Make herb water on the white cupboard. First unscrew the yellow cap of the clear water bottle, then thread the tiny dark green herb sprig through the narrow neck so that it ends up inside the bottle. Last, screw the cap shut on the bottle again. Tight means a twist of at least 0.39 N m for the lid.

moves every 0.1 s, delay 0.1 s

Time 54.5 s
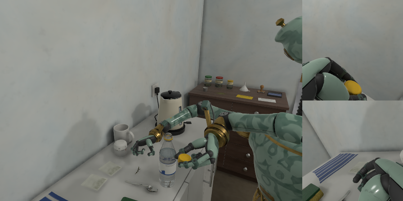C520 R489622413497535406400502504023t513514591i514561592m505537563e564591468 L516574344406530484483500599008t515476603i513448605m506462552e586552332

R498507497513502500500t500503499i500501500m500500499
R498507498513502499500m500500501
R498507498514502499500i499507502m500500501 Lt499485495i502515495
R498507497514502500500
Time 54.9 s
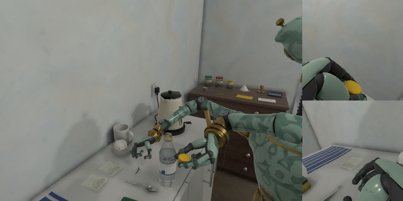C520 R487627413495553415400502507016t513519590i514558591m505537562e561584464 L516574344406530484483500599008t515476603i513448605m506462552e586552332

R499508497514502500500
R498510496513502499500e489484479
R498512495512502499500
R499515493509502500500
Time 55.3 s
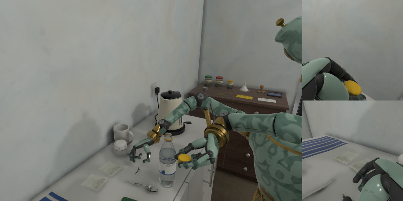C520 R485631412493570429401501510018t513518590i514561591m505537562e558576457 L516574344406530484483500599009t514476603i513448605m506462552e586552333

R500517492
R501511495501500500500
hold
hold
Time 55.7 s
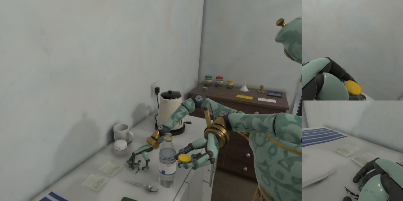C520 R484638410492575435401500512018t513518590i514561591m505537562e555577454 L516574344406531484483500599009t514476603i513448605m506462552e586552333

hold
R501499499
R499501498
R497504497
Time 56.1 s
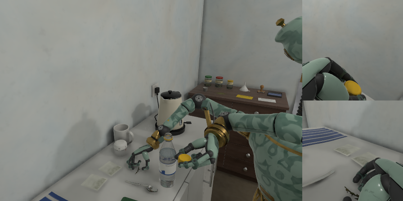C520 R484638410492575435401500512018t513518590i514561591m505537562e555577454 L516574344406530484483500599009t514476603i513448605m506462552e586552333

R498505498
R500504499
R502503499
R502503499
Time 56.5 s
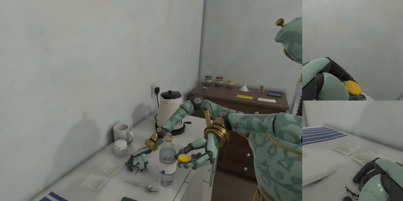C520 R483640409492575435401500512018t513518590i514561591m505537562e554579453 L516574344406531484483500599009t514476603i513448605m506462552e586552333

hold
R502502499
R502501499t500499501
hold
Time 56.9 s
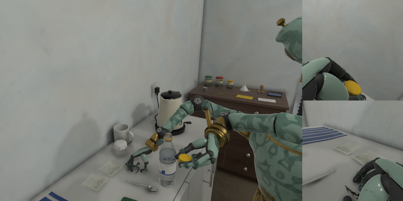C520 R483640409492575435401500512018t514519590i514561591m505537562e553580453 L516574344406530484483500599009t514476603i513448605m506462552e586552333

hold
Ri499500501
hold
Rt499499501
hold
R502500499
Rt500504500i500496500
Rt500505500i500495500
hold
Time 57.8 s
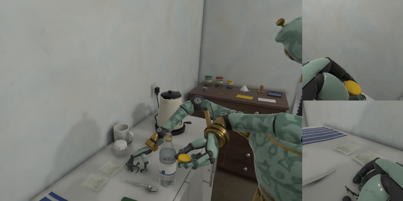C520 R483640409492575435401500512016t514519591i514559592m505537562e554579453 L516574344406530484483500599009t514476603i513448605m506462552e586552333

Ri501495500
Ri501495500
Rt500502500i501495500 Lt499484495
Rt500503500i500495500
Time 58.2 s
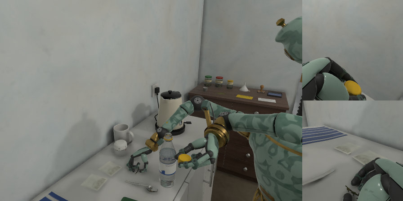C520 R483640409492575435401500512010t515523591i515553592m505537562e554579453 L516574344406530484483500599009t513476603i513448605m506462552e586552333

Rt500504500i500495500
Ri501495500
Rt500503500i501495500
Rt500503500i501495500
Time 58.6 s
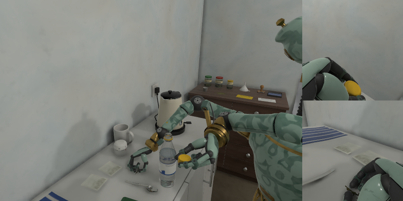C520 R483640409492575435401500512003t515526591i516547592m505537562e554579453 L516574344406530484483500599009t512476603i513448605m506462552e586552333

Rt499504500i500496500
Rt499504499
Rt499502498i500498498
R501501499t500504497i501496497m500500497
Rt500503497
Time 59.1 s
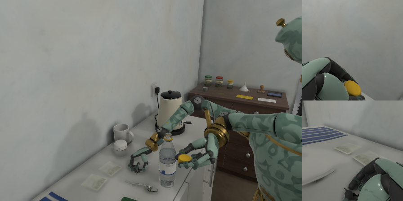C520 R483640409492575435401500512001t515528591i516545592m505537562e554579453 L516574344406530484483500599009t512476603i513448605m506462552e586552333

Rt500503498i501497498
Rm500500497
Ri500496498
Rt499504498m500500497 Lt502484495
Rm500500497
hold
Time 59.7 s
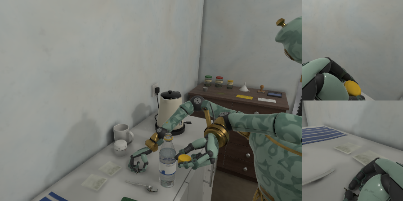C520 R483640409492575435401500512001t515527590i516544592m505537557e553580453 L516574344406530484483500599009t512476603i513448605m506462552e586552333

hold
R502499500
R502499500501500500500
Rt500504499i501497498
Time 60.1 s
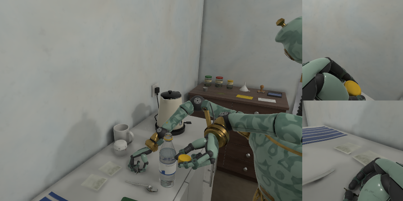C520 R483640409492575435401500512001t515527590i516544592m505537555e554580453 L516574344406530484483500599009t512476603i513448605m506462552e586552333

R502499499t500502499i500498499
Rm500500501
hold
Rm500500502
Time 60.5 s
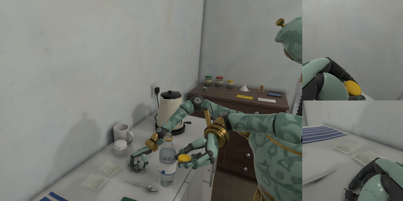C520 R483640409492576435401500512001t515527590i516544592m505537555e554579453 L516574344406530484483500599009t512476603i513448605m506462552e586552333

R502498499t501503499i501497498
R502497499
R501497499e497498494
R501495499e497496493
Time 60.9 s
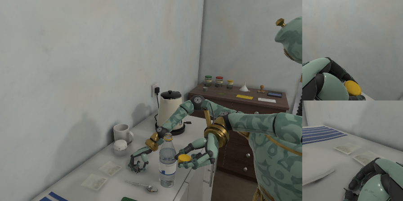C520 R483639409492576435401500512001t515527590i516544592m505537557e554579453 L516574344406530484483500599009t512476603i513448605m506462552e586552333

R502492500e499493494
R502491500
R502491500
R502491499 Lt503484495i502514495
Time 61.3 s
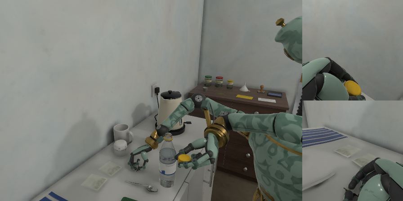C520 R483637409492576435401500512001t515527590i516544591m505537557e554575451 L516574344406530484483500599009t512476603i513448605m506462552e586552333

R501493499
R501496499
hold
hold
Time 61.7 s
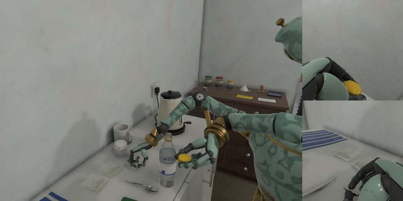C520 R483634409492576435401500512001t515527590i516544591m505537557e554573450 L516574344406530484483500599009t514476603i513448605m506462552e586552333

R504490502495500501500
R507480505489499501500
R509472508485498501500
R510467509482498502500
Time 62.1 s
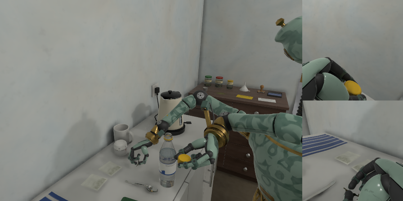C520 R484629410492570429401500511001t515527590i516544591m505537557e557572453 L516574344406530484483500599009t514476603i513448605m506462552e586552333

R512465508480498503500
R514463506480498503500
R516463503480497503500
R519463500480495503500t500504499
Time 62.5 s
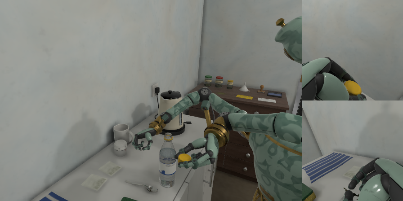C520 R488613414493546412400500508001t515527590i516544591m505537557e564572461 L516574344406530484483500599009t514476603i513448605m506462552e586552333

R522464497480494504500i500496499m500500499e516510517
R525464495480494504500t500505498i500496498e515514517
R526464494481494504500i501495498m500500498
R526464493481494505500i501495497 Lt500484495
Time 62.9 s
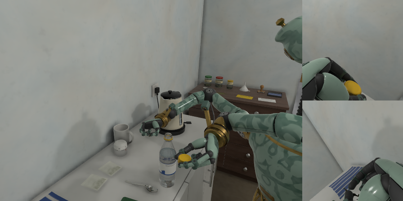C520 R497596413498517401400496501001t515527591i516544592m505537556e572576469 L516574344406530484483500599009t514476603i513448605m506462552e586552332

R526464492480494505500
R526466491480494504500t501505498
R522471486480494504500
R518477479480495504500
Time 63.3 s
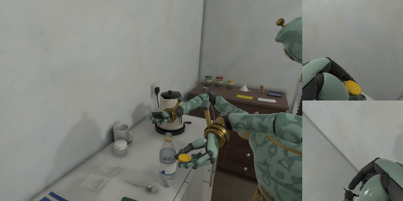C520 R509579409507487401401488495001t515527591i516544592m506537555e578582475 L516574344406530484483500599009t513476603i513448605m506462552e586552332

R511488472482498502500i501496498
R505497467484499500500i501496497
R501505471489500500500i501496498
R500509479495501500500t500503498i500497498
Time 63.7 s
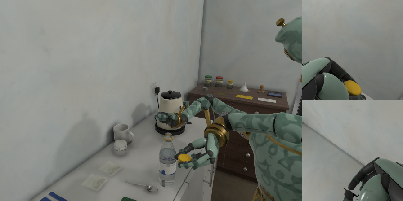C520 R514572398512460409402484494001t515527591i516544592m505537555e571583472 L516574344406530484483500599009t513476603i513448605m506462552e586552332

R502506489498501500500m500500501
hold
R502499500t500504499m500500502
hold
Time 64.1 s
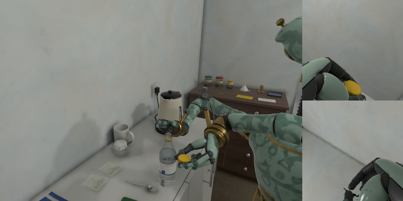C520 R513575392511456411401483496001t515527591i516544592m506537555e566582468 L516574344406530484483500599009t513476603i513448605m506462552e586552333

R501500499
R501501501
R501503503
R501504503
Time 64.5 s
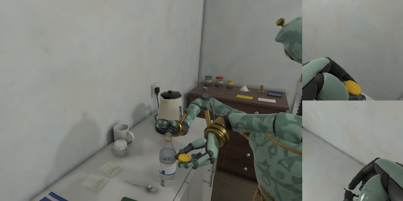C520 R513575393511456411401483496001t515527591i516544592m506537557e566582468 L516574344406530484483500599009t513476603i513448605m506462552e586552333

R502506502
R502507501
R502506499
R502505499
